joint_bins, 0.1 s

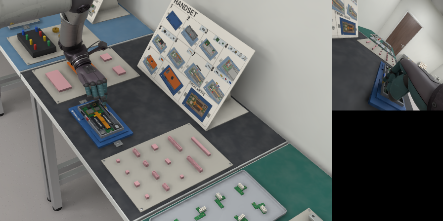R joints -7 95 36 70 91 -100 -11, 488 52 36, 0 -45 -89, -1 -89 45, 0, tips 21 44 80, 18 47 124, 6 44 74, -10 40 66, -22 39 60. Torso joints 865. Base. Camera -64 -952 979, 48 59 -64, 81 -58 7

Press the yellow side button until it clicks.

127 129 128 126 128 128 127 0 128 128 128 128 128 128 128 128 128 128 128 128 128 128 128 128 128 128 128
